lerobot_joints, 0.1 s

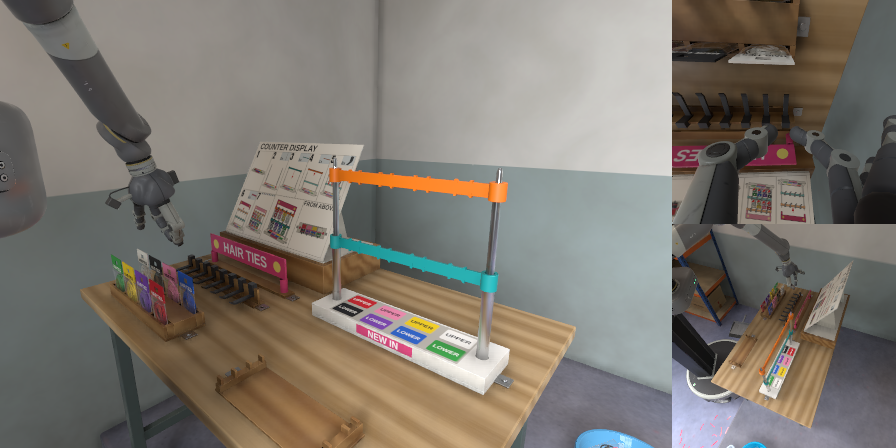R joints -37 66 -14 69 -10 39 -39, 734 301 112, 29 -8 -95, 47 88 6, 16, tips 0 -21 176, 30 124 157, 0 18 178, -30 123 158. Torso joints 868. Base. Camera -41 -343 375, 93 26 -25, 26 -96 -1
{"j1.pos": -36.9, "j2.pos": 66.4, "j3.pos": -14.5, "j4.pos": 68.9, "j5.pos": -9.6, "j6.pos": 39.0, "j7.pos": -39.4, "grip.pos": 10, "thumb_x.pos": 0.0, "thumb_y.pos": -20.8, "thumb_z.pos": 175.9, "index_x.pos": 30.3, "index_y.pos": 124.3, "index_z.pos": 157.1, "middle_x.pos": 0.0, "middle_y.pos": 18.0, "middle_z.pos": 177.7, "ring_x.pos": -30.3, "ring_y.pos": 123.3, "ring_z.pos": 158.3, "t1.pos": 868.2, "forward.pos": 0.0, "left.pos": 0.0, "turn_left.pos": 0.0}

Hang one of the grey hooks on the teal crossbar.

{"j1.pos": -36.5, "j2.pos": 69.8, "j3.pos": -13.8, "j4.pos": 65.7, "j5.pos": -9.7, "j6.pos": 38.4, "j7.pos": -39.7, "grip.pos": 10, "thumb_x.pos": 0.0, "thumb_y.pos": -20.9, "thumb_z.pos": 176.0, "index_x.pos": 30.3, "index_y.pos": 124.4, "index_z.pos": 157.0, "middle_x.pos": 0.0, "middle_y.pos": 18.4, "middle_z.pos": 177.8, "ring_x.pos": -30.3, "ring_y.pos": 125.2, "ring_z.pos": 157.1, "t1.pos": 868.2, "forward.pos": 0.0, "left.pos": 0.0, "turn_left.pos": 0.0}
